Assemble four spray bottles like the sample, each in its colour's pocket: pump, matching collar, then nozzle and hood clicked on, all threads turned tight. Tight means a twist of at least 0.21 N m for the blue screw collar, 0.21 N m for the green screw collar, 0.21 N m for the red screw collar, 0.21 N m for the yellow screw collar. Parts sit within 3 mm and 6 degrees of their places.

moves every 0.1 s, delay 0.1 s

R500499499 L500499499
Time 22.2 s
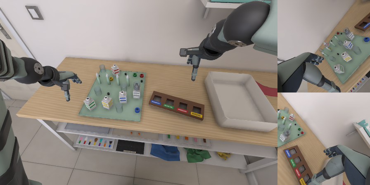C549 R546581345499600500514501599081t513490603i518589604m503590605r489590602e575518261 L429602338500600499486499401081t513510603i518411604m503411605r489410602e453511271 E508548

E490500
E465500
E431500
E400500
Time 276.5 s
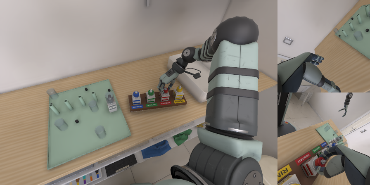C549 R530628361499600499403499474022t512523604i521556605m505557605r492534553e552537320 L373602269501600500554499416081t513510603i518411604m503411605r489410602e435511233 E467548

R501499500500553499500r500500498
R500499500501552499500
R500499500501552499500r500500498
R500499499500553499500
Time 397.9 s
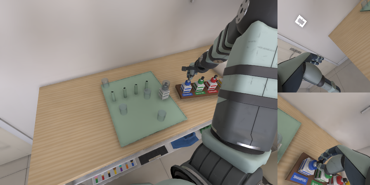C549 R564620377500600499514501599007t513530604i520549605m505551605r492534553e550520305 L373602269501600500554499416081t513510603i518411604m503411605r489410602e435511233 E467548

Rr500500498
hold
R500500499i499493498m499493497r500500498
R500501499
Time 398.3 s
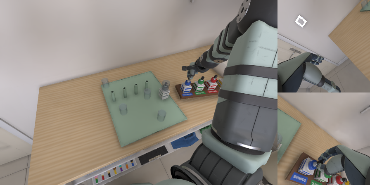C549 R564620377500600499514501599007t513529604i520548605m506550605r492534551e549520305 L373602269501600500554499416081t513510603i518411604m503411605r489410602e435511233 E467548

R500502499
R499503499r500501498
R499503499
R500503499
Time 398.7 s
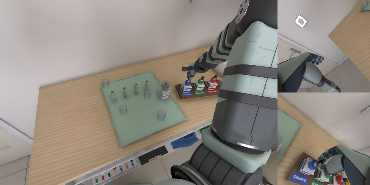C549 R564621377500600499514501599007t513530604i520548605m505550605r492534549e550520306 L373602269501600500554499416081t513510603i518411604m503411605r489410602e435511233 E467548

hold
Rr500501499
hold
hold
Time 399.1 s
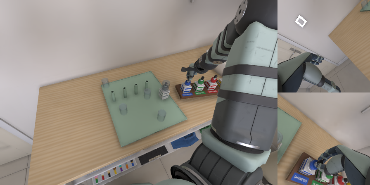C549 R564622377500600499514501599007t513530604i520548605m505550605r492535547e550521306 L373602269501600500554499416081t513510603i518411604m503411605r489410602e435511233 E467548

Rt501507498i499497499m500496499
Rt500501500i500500501m500499500r500499501
Rt500499500i500501500m500501500
hold
Rt500500499i500501499m500501499
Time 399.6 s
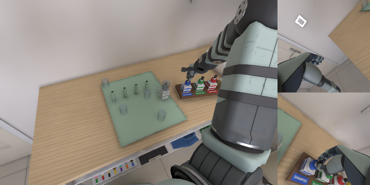C549 R564622377500600499514501599010t513528604i520549606m505551605r492535548e550521306 L373602269501600500554499416081t513510603i518411604m503411605r489410602e435511233 E467548

R500499499t500499500i500502500m500502500
R500490498t500495500i500506500m500506500
R500480498502499499500t500491500i500510500m500509501r500499503
R499469498510497498500t500493500i500508500m500506500r500499505e489486484
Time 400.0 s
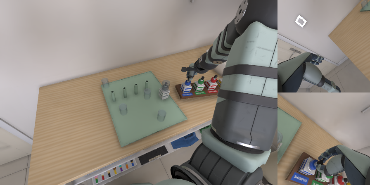C549 R564621377500600499514501599014t513526604i520551606m505553605r492535548e550520305 L373602269501600500554499416081t513510603i518411604m503411605r489410602e435511233 E467548

R498465500519496498500e483486484
R495474507525494498500r500500504e482496498
R493489514526493498500r500500503e493508513
R495505513522494499500e509515519
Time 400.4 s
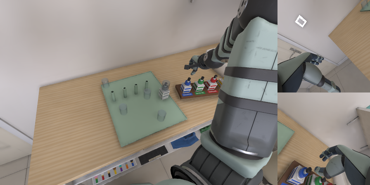C549 R563609379502597523508477597027t512520604i520559606m505559605r492534553e544516301 L373602269501600500554499416081t513510603i518411604m503411605r489410602e435511233 E467548

R499514506516496500500
R501511500509498500500
hold
hold
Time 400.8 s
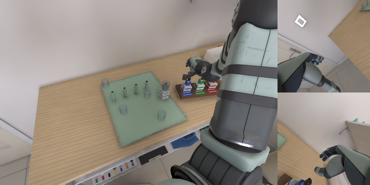C549 R562612383501589546502454589028t512519604i520559606m505559605r492534555e549521306 L373602269501600500553499416081t513510603i518411604m503411605r489410602e435511232 E467548

hold
hold
hold
hold
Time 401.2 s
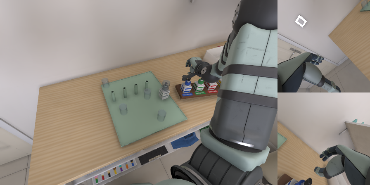C549 R562612383501589546501454589028t512519604i520559606m505559605r492534555e549521307 L373602269501600500554499416081t513510603i518411604m503411605r489410602e435511233 E467548

hold
R500499499
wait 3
Rt504502501i500503500m500500501
Rt523512499i501519500m500510502r500499506
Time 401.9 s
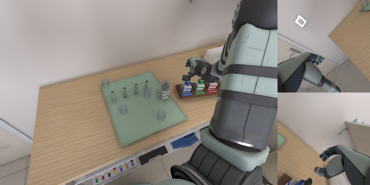C549 R562612383501589546501454589028t512519604i520559606m505559605r492534555e549521307 L373602269501600500553499416081t513510603i518411604m503411605r489410602e435511233 E467548

Rt540529488i502538493m500536501r499507528
Rt540544474i502552479m499553492r496541545
Rt519552463i501540479m499552482r494578528
Rt497544466i500521486m499531484r495578501
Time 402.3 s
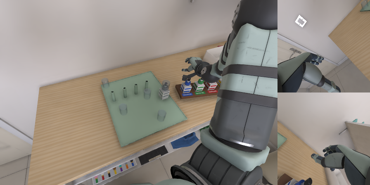C549 R562612383501589546501454589038t551543595i522595600m505592607r491540584e549521307 L373602269501600500554499416081t513510603i518411604m503411605r489410602e435511233 E467548

Rt488527479i500508493m499514490r497549484
Rt491512490i500505495m499507494
Rt494504497m500506495r500506494
R500504498t497502500m500505495r499505496
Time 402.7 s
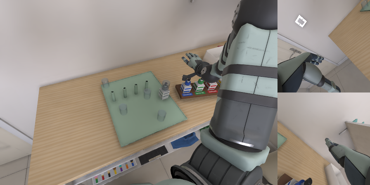C549 R562612383501589546501454589023t550586562i522618584m504624590r486617587e549521307 L373602269501600500554499416081t513510603i518411604m503411605r489410602e435511233 E467548

R501511497t498501500
R501520498501501501500t499500501
R500528499r500501499
R500534499500500500500r500500499
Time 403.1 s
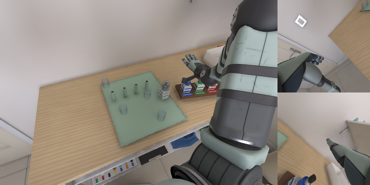C549 R562617383501589546502454589025t547588562i522621582m504629586r485622582e551524310 L373602269501600500554499416081t513510603i518411604m503411605r489410602e435511233 E467548

R500537499
R500535499
R500530499
R500523499
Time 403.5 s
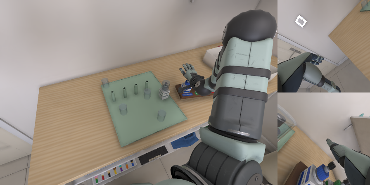C549 R562632383501589546502454589025t546587562i522621582m504629585r485622581e556536318 L373602269501600500553499416081t513510603i518411604m503411605r489410602e435511233 E467548

R500517498r500500501
R501516497
R502520497
R502522496r500500499
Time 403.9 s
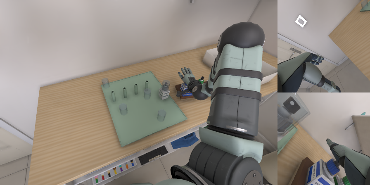C549 R562638384501588548502452588025t546587562i522621582m504629585r485622581e558542323 L373602269501600500554500416081t513510603i518411604m503411605r489410602e435511234 E467548

R503522496r500499500
hold
hold
Rr500501500
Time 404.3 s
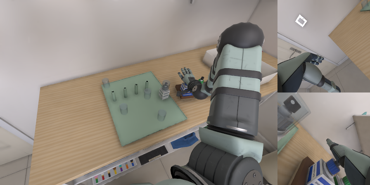C548 R563638385502589546502454589025t546587562i522621582m504629585r485621582e558542324 L373603270501600500554500416081t513510603i518411604m503411605r489410602e435512235 E467548

R502517497
R502509497
R502497497500500502500
R501482496499500502500
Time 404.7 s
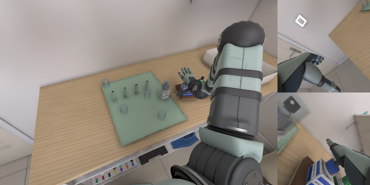C549 R563638384502589545502455589025t546587562i522621582m504629585r485622582e557541322 L373603269501600500554499416081t513510603i518411604m503411605r489410602e435512234 E467548

R500472495496499501500
R500469491490500501500
R500472489485501500500
R501474490483501500500
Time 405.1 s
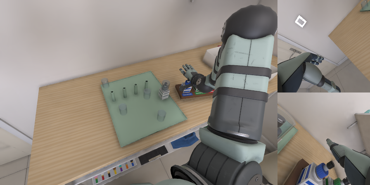C549 R562629381500593536502464593025t546587562i522621582m504629585r485622582e552530315 L373602269501600500553499416081t513510603i518411604m503411605r489410602e435511233 E467548

R501476491483500500500
R501477491483500501500
R501480491485500500500
R500484493488500500500
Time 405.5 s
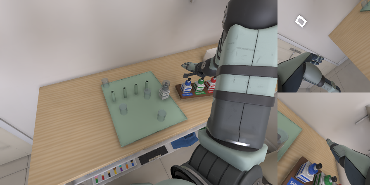C549 R563619377500599511502489599025t546587562i522621582m504629585r485622582e544520307 L373602269501600500554499416081t513510603i518411604m503411605r489410602e435511233 E467548

R500490495493500500500
R500495498497500500500
hold
R500500499
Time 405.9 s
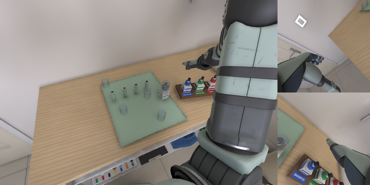C549 R563615375500600499502501600025t546587562i522621582m504629585r485622582e542518304 L373602269501600500554499416081t513510603i518411604m503411605r489410602e435511233 E467548

hold
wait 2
R499499498
hold
hold
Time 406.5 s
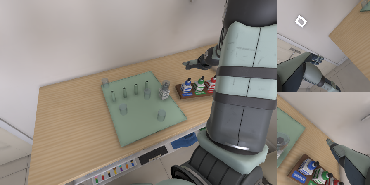C549 R562615375500600499502501600025t546587562i522621582m504629585r485622582e542518304 L373602269501600500554499416081t513510603i518411604m503411605r489410602e435511233 E467548

hold
Rt503498501i500499501
Rt516484510i499492509m500494506r500493506
Rt518460526i498481517m501482514r502459519
Rt500436537i498473519m501471517r505423503
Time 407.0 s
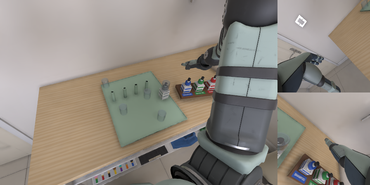C549 R562615375500600499502501600029t556580567i522617586m504626589r485617587e542518304 L373602269501600500554499416081t513510603i518411604m503411605r489410602e435511233 E467548

Rt464423534i498477514m501470513r506423471
Rt451437519i499486507m501477507r505453456
Rt463460504
hold
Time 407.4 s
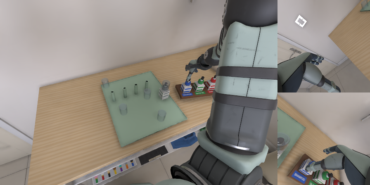C549 R562615375500600499502501600077t526501606i520588605m505592605r491534563e542518304 L373602269501600500554499416081t513510603i518411604m503411605r489410602e435511233 E467548

Rt492493498m500499500r500500496
R501499499500501500500t495504501i500496501m500496500
R501499501500503500500t496510501i500493501m500493500
R502499502500505500500t498512501i500490501m500490500
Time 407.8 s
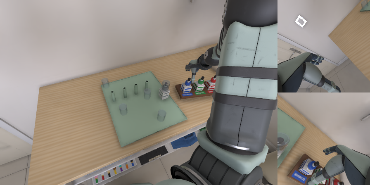C549 R563615375500600499503501600081t514492604i520586605m505588605r492534556e542518304 L373602269501600500554499416081t513510603i518411604m503411605r489410602e435511233 E467548

R503499504500506500500t499511500i500490500m500489500
R503499504500506500500t500509500i500490500m500489500
R502499503500505500500t500509500i500490500m500489500
R501499501500503500500t500510500i500489500m500489500
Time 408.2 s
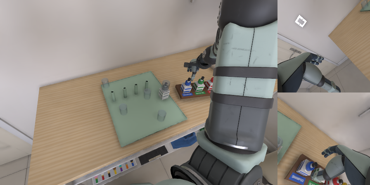C549 R564615377500600499512501599056t512506605i520574606m505574605r492534556e540519305 L373602269501600500554499416081t513510603i518411604m503411605r489410602e435511233 E467548

Rt500511500i500490500m500489500
Rt500509500
R500499499t500502500i500495500m500495500
Rt500503500i500496500m500496500
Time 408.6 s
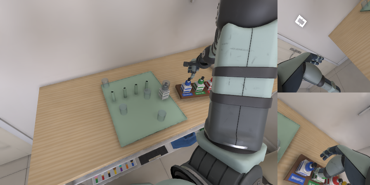C549 R564615377500600499513501599033t512517605i520563606m505563605r492534556e540519306 L373602269501600500554499416081t513510603i518411604m503411605r489410602e435511233 E467548

Rt500503499i500497499m500498499
R500503498t500502500i500498500m500499500
R501510498t500501500m500499500
R501515499501500499500
R501516499
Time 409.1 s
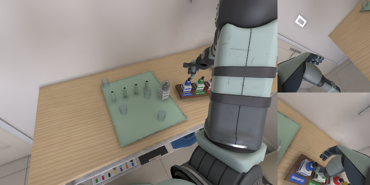C549 R564617377500600499513501599028t512519605i520559606m505560605r492534556e540520307 L373602269501600500554499416081t513510603i518411604m503411605r489410602e435511233 E467548

R500512499
R500505498
R500501498
hold
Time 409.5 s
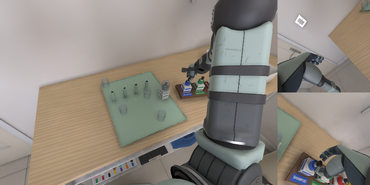C549 R564622377501600500513500599027t512519605i520559606m505559605r492534556e540522309 L373602269501600500553499416081t513510603i518411604m503411605r489410602e435511233 E467548

hold
R499499499t500505500i500495500m500497500
R499498498t500506500i500494500m500495500
Rt500506500i500494500m500495500
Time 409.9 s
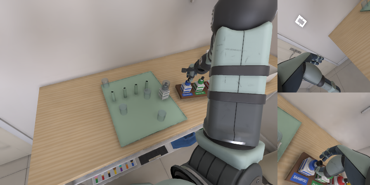C549 R564622377500600500513500599024t512521605i520557606m505558605r492534556e540522310 L373602269501600500554499416081t513510603i518411604m503411605r489410602e435511233 E467548

Rt500506500i500493500m500495500
Rt500506500i500494500m500495500
Rt500506500m500495500
Rt500502499
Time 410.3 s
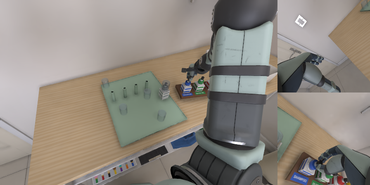C549 R564622377500600500513500599011t512527605i520550606m505551605r492534556e540522309 L373602269501600500554499416081t513510603i518411604m503411605r489410602e435511233 E467548

Rt501506498i500496498m500499499r500500499
Rt501511496i499494498m500497498r500500497
R500499499t501514495i499493497m500496497
R500495499
